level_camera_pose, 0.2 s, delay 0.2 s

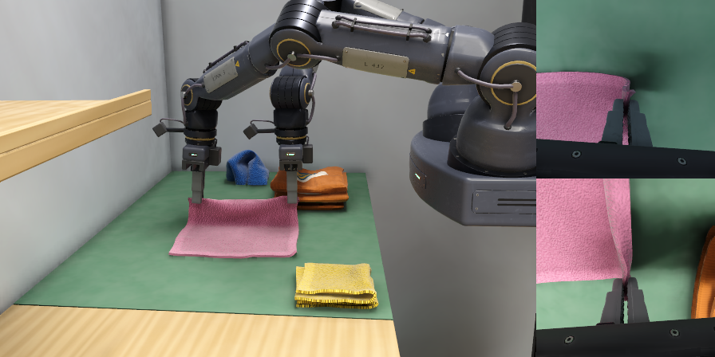R 45 344 1171, 1 100 1, 7 -1 100, 4. L -160 344 1185, -9 100 1, 12 0 99, 5. Base. Camera 1192, 0 25 97, 100 2 0
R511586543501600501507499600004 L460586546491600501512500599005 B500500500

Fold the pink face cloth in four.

R511580533501600508507492599001 L459580537493599509512492599007
